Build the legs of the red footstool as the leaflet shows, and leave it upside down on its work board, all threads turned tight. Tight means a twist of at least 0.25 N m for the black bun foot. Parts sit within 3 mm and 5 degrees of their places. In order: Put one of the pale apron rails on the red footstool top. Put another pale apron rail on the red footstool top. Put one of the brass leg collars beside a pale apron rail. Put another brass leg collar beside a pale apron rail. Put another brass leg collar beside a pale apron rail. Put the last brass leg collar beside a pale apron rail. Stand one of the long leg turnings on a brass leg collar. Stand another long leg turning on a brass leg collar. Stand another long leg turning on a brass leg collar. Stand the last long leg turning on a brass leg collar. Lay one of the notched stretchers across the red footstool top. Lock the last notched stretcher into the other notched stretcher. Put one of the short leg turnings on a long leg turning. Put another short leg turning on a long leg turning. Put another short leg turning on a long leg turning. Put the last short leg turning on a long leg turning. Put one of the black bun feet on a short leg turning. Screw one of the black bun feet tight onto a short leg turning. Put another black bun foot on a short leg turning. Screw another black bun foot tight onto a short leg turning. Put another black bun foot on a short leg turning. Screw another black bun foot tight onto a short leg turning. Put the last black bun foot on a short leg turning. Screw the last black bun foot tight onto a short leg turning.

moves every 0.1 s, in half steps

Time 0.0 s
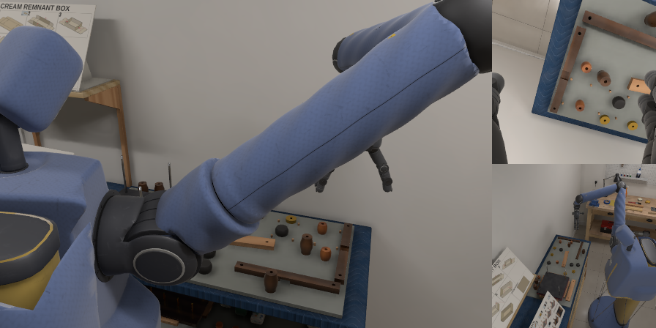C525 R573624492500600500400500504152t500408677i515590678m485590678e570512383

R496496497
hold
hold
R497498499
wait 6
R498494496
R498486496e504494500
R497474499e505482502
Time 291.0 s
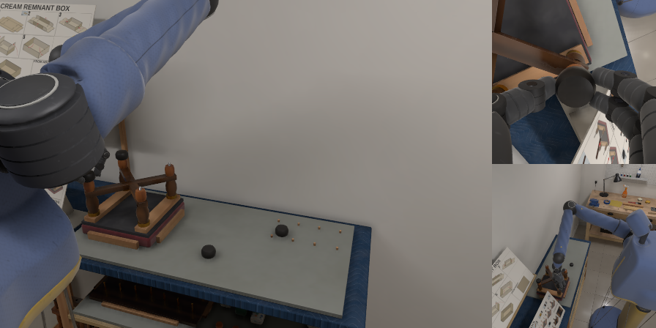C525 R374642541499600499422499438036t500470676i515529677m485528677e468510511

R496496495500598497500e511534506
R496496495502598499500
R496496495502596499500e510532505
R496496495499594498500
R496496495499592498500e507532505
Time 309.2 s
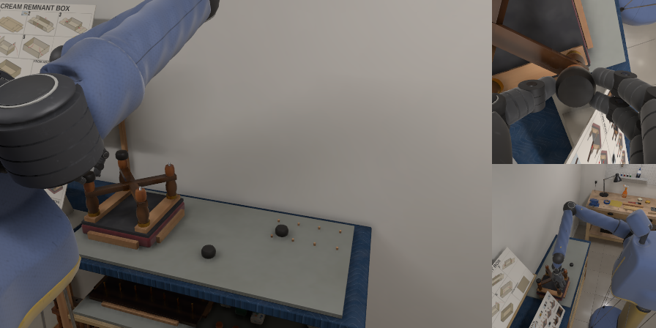C525 R374643541499600499429499430037t500470676i515529677m485529677e468511512

R502498496500600497500e517534504
R502498496500600497500
R500498497500600497500
R500498497500598497500e514532504
R500498497500596497500
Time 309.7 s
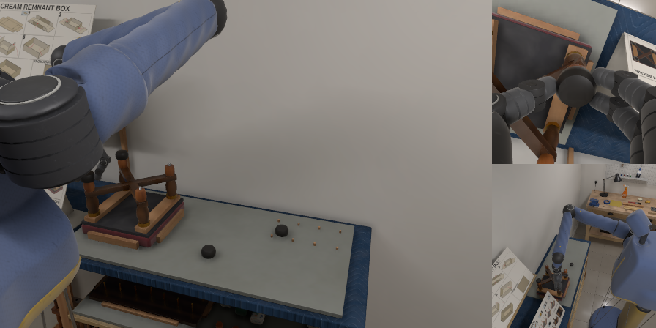C525 R375643541499600499401499516037t500470676i515529677m485529677e472520513

R500498497500596497500
R499498498500594497500e508528503
R499496498500586497500t500508498i500492498m500492499
R499498498502554499500t500502500i500498500m500498500e500502500
R499498498500520500500t500499500i500501500m500501500e496484498
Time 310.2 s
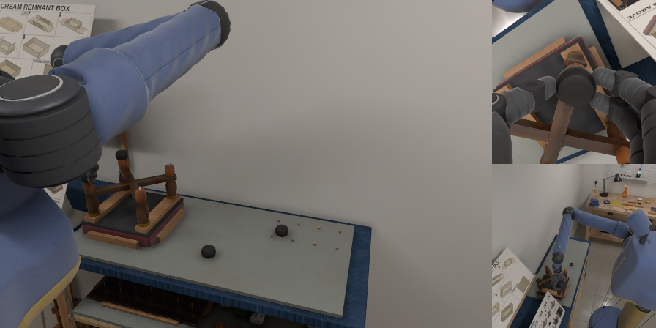C525 R375643540499600499438500578037t500470676i515529677m485529677e474525513

Rt500498500i500502500m500502500e493478498
R500500500499488498500t500497500i500503500m500503500e490474498
R500500500500452500500t500497500i500503500m500503500
R500498500500418500500
R497496500500406500500m500501500e492470497
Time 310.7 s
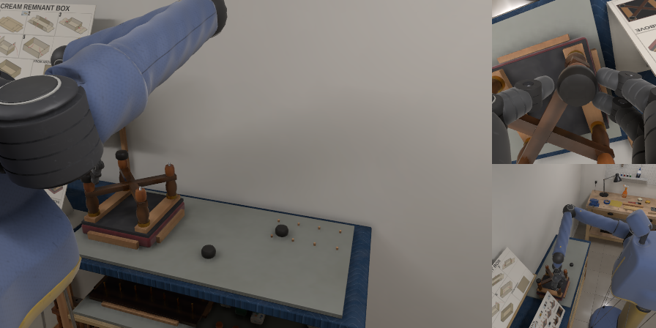C525 R375643541500600499417500556046t500465676i515534677m485533677e472519512

R497496500500404500500
R496498498498402501500t500499500e486468496
R497498500498404501500t500498500i500501500m500501500
R497498500500408503500e495486497
R497498500501412502500m500502500
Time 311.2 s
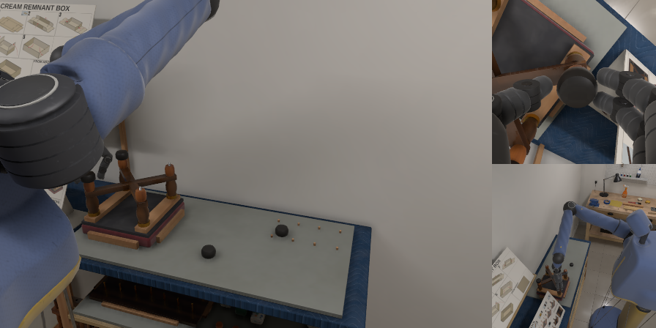C525 R375643541499600499405499468048t500464676i515535677m485534677e468510511

R499498498500412500500t500499500
R497498500500408500500m500501501
R496498498498406501500i500501501m500501501
R496496498498404501500e482470494
R496498498501402502500
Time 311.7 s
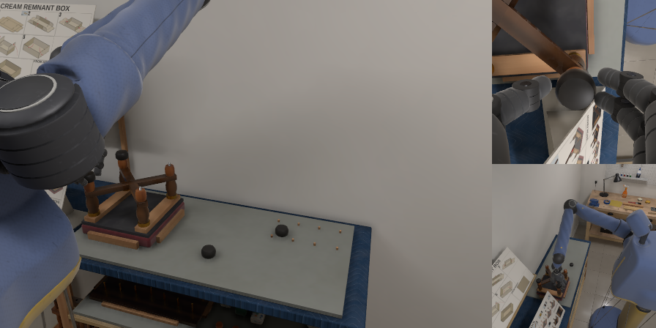C525 R375643541500600498465498406051t500463676i515536678m485536678e463503510

R496496498501402502500e478466493
R499498498498404501500
R497498500498404501500e476470494
R496498498500404503500
R497496497501404502500e472464490
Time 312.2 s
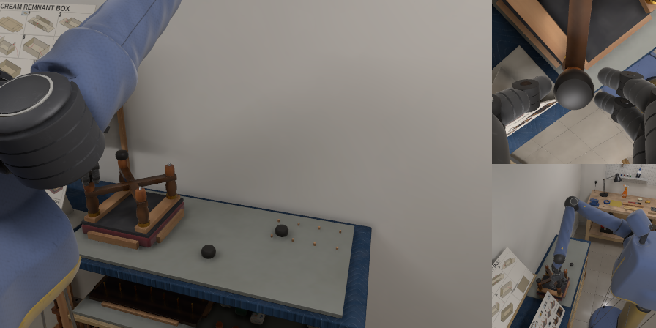C525 R374643541500600499555499417051t500463676i515536678m485536678e456493508

R497498497501404502500
R496496498498402501500
R499498498498404501500e468468491
R499498498501404502500
R497498497501404502500i500498500m500498500
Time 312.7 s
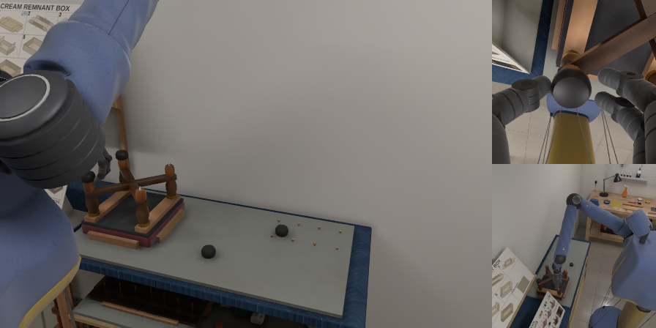C525 R374643541500600500600500495051t500463676i515536678m485536678e447483505

R497498497498418501500i500489500m500490500e490494498
R497496497498436501500t500502500i500498500m500498500e508510503
R499498498500460500500t500509499i500495499m500495499
R499498498500484500500t500500501i500498500m500499500
Rt500499500i500495500m500495500
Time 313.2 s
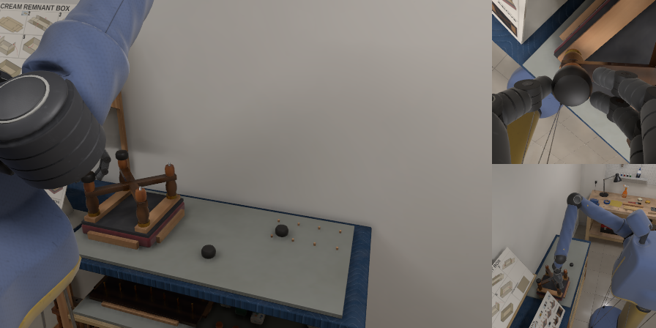C525 R374643541500600499589500545043t500465677i515529678m485530678e446481504

R499498498500500500500i500495500
Rt500502500i500499500m500499500
Rt500509499i500496499m500497499
Rt500515496i500492497m500493497
R496498498502528499500t500520494i500486495m500488496
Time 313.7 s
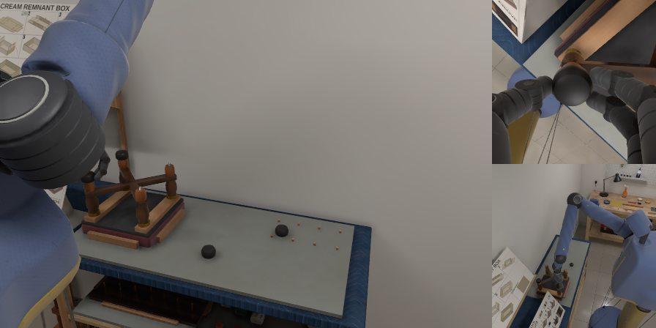C525 R374643541500600499591500542037t500466676i515526678m485525677e446481504

R497498500502568499500t500520493i500485495m500488496
R498498501502588499500t500521494i500484495m500487497
R498498501500594497500t500520494i500483495m500487496
R500498503500594497500e529536512
R500498503502594499500i500484495
